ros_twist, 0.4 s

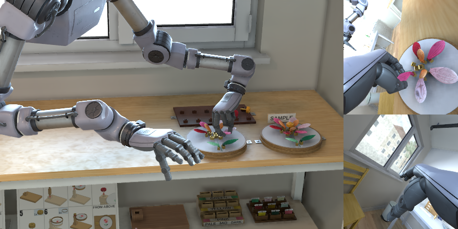R 406 -236 252, 67 -20 -71, 67 -25 70, 96, tips 15 -12 123, 26 105 124, 5 106 125, -16 106 122, -40 102 103. L 420 385 63, 21 -18 -96, 62 79 -1, 21, tips 15 -28 124, 22 -64 125, 5 -65 125, -12 -42 56, -28 -39 52. Base. Camera 668 -1424 930, -22 89 -41, 97 25 2

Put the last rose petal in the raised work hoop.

right_twist: {linear: {x: 0.000, y: 0.000, z: 0.000}, angular: {x: 0.00, y: 0.00, z: 0.00}}
right_gripper: {position: 0.096}
right_thumb: {thumb_x: 0.000, thumb_y: 0.000, thumb_z: 0.000}
right_index: {index_x: 0.000, index_y: 0.000, index_z: 0.000}
right_middle: {middle_x: 0.000, middle_y: 0.000, middle_z: 0.000}
right_ring: {ring_x: 0.000, ring_y: 0.000, ring_z: 0.000}
right_little: {little_x: 0.000, little_y: 0.000, little_z: 0.000}
left_twist: {linear: {x: -0.002, y: 0.002, z: -0.004}, angular: {x: -0.07, y: -0.10, z: 0.00}}
left_gripper: {position: 0.006}
left_thumb: {thumb_x: 0.000, thumb_y: 0.000, thumb_z: 0.000}
left_index: {index_x: 0.000, index_y: 0.000, index_z: 0.000}
left_middle: {middle_x: 0.000, middle_y: 0.000, middle_z: 0.000}
left_ring: {ring_x: 0.000, ring_y: 0.000, ring_z: 0.000}
left_little: {little_x: 0.000, little_y: 0.000, little_z: 0.000}
cmd_vel: {linear: {x: 0.000, y: 0.000}, angular: {z: 0.000}}
